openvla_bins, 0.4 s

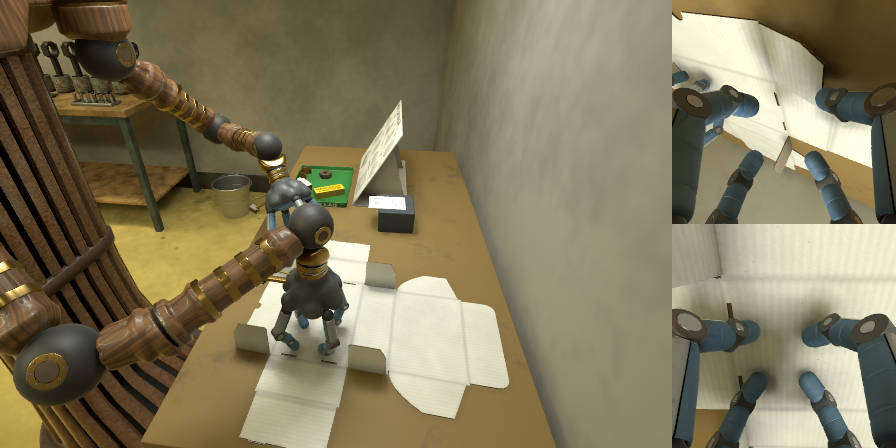R -49 242 800, -2 84 53, 84 -28 47, 63, tips 0 -46 177, 39 -1 176, 0 37 175, -39 -1 176. L -84 50 987, 37 93 -5, -39 20 90, 83, tips 0 56 181, 47 0 179, 0 -47 179, -47 0 179. Base. Camera 659, -1 -84 -55

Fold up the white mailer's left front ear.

128 128 128 128 128 128 85 128 130 128 126 128 127 128 125 127 131 128 128 132 123 141 137 125 131 88 128 123 126 128 128 128 128 128 128 128 128 128 128 128 128
